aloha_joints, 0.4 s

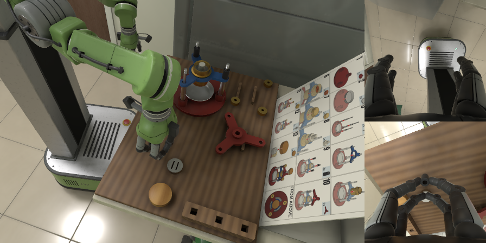R joints 30 -20 62 59 136 126 42, 418 -390 926, 0 0 -100, 44 90 0, 11, tips 18 -14 146, 18 13 146, -18 6 144, -18 -5 144. L joints -16 -30 2 94 158 78 -96, 208 160 696, 0 0 -100, 0 -100 0, 126, tips 18 74 147, 18 -74 147, -18 -74 147, -18 74 147. Torso joints 828. Base. Camera 483 -732 1526, -2 58 -81, 99 11 6
[-0.279, -0.525, 0.032, 1.647, 2.756, 1.365, -1.678, 1.00, 0.018, 0.074, 0.147, 0.018, -0.074, 0.147, -0.018, -0.074, 0.147, -0.018, 0.074, 0.147, 0.520, -0.354, 1.088, 1.025, 2.375, 2.191, 0.736, 0.09, 0.018, -0.014, 0.146, 0.018, 0.013, 0.146, -0.018, 0.006, 0.144, -0.018, -0.005, 0.144, 0.828, 0.000, 0.000, 0.000]

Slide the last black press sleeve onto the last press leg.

[-0.279, -0.524, 0.032, 1.647, 2.756, 1.365, -1.679, 1.00, 0.018, 0.074, 0.147, 0.018, -0.074, 0.147, -0.018, -0.074, 0.147, -0.018, 0.074, 0.147, 0.406, -0.446, 1.387, 1.003, 2.133, 2.537, 0.608, 0.00, 0.018, -0.002, 0.140, 0.018, -0.005, 0.138, -0.018, -0.009, 0.137, -0.018, 0.009, 0.137, 0.828, 0.000, 0.000, 0.000]
